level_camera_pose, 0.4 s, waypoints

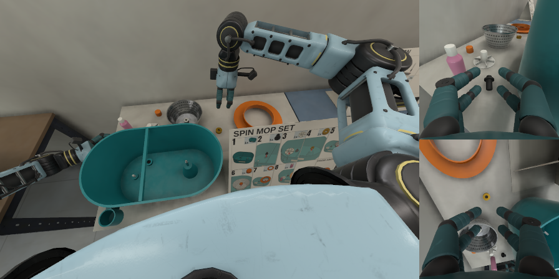R 54 398 381, -1 100 -8, -8 -8 -99, 24, tips 19 -20 131, 19 20 131, -19 24 131, -19 -24 131. L -399 541 275, 74 34 58, 62 0 -79, 29, tips 19 23 131, 19 -22 131, -19 -22 131, -19 22 131. Base. Camera 609, 0 88 48, 100 0 0
R513600345499600492492492401024t500500500i500500500m500500500r500500500 L400635319574534558562500421029t500500500i500500500m500500500r500500500 B500500500

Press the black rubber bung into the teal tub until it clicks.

R513599345498600492492492401024r500499500 L401636320574534558562500421029t500499500i500501500m500501500
